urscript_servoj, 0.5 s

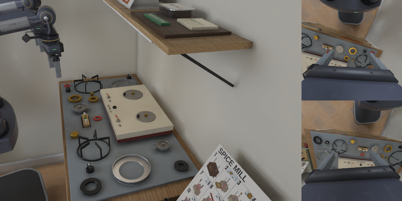R joints -82 13 -94 76 -7 101 -13, 368 -309 396, 0 0 -100, 0 100 0, 110. L joints -41 19 1 71 -15 103 41, 372 44 396, 0 0 -100, 0 100 0, 110. Torso joints 474. Base. Camera 184 -1359 827, 47 73 -50, 85 -52 4
servoj([-1.4254, 0.2311, -1.6378, 1.3263, -0.1135, 1.7559, -0.2313]) # right
rq_move(0) # right
servoj([-0.7230, 0.3372, 0.0217, 1.2465, -0.2683, 1.7910, 0.7161]) # left
rq_move(0) # left
set_torso([0.474])
set_base([0.000, 0.000, 0.0000])

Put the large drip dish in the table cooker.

servoj([-1.4320, 0.2298, -1.6429, 1.3263, -0.1142, 1.7579, -0.2300]) # right
servoj([-0.7240, 0.3361, 0.0220, 1.2475, -0.2686, 1.7930, 0.7171]) # left
set_base([0.075, -0.087, -0.1572])
